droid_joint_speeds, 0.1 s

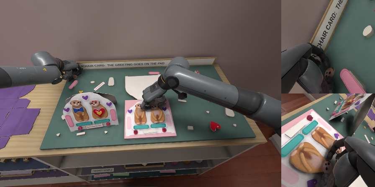R joints 45 52 -54 116 79 -69 -32, 478 -63 27, 4 -16 -99, -8 98 -16, 20, tips 17 20 109, 26 68 109, 6 45 63, -14 43 57. L joints 76 70 -107 84 64 -16 27, 693 369 13, 13 20 -97, -90 43 -3, 10, tips 17 -27 108, 25 -63 109, 6 -45 65, -13 -42 58. Torso joints 655. Base. Camera 125 -1 554, 63 0 -77, -1 -100 0

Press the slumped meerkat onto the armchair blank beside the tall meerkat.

[0.02, 0.03, 0.03, 0.04, 0.04, -0.03, 0.02, 0.96, -0.003, -0.011, 0.000, 0.000, 0.000, 0.000, 0.000, 0.000, 0.000, 0.000, 0.000, 0.000, 0.00, 0.01, 0.00, 0.01, -0.02, 0.00, 0.01, 1.00, 0.000, 0.000, 0.000, 0.000, 0.000, 0.000, 0.000, 0.000, 0.000, 0.000, 0.000, 0.000, 0.001, 0.000, 0.000, 0.00]
